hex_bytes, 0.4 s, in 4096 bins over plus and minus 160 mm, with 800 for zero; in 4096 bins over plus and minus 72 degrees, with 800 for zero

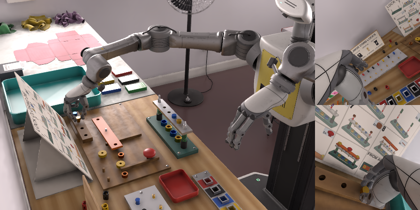R -328 839 1258, 0 100 0, -97 0 -23, 15, tips 15 32 134, 26 61 136, 7 64 135, -11 44 71. L 248 586 795, 0 100 0, 90 0 44, 104, tips 9 10 133, 25 -112 135, 7 -113 135, -11 -113 131. Base. Camera 882, 0 53 85, 100 0 0

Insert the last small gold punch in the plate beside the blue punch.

800800800800800800FFF80986A7E97F98047F98007D97F38007FE7D5800800800800800800000800800800800800800800800800800800800800800800
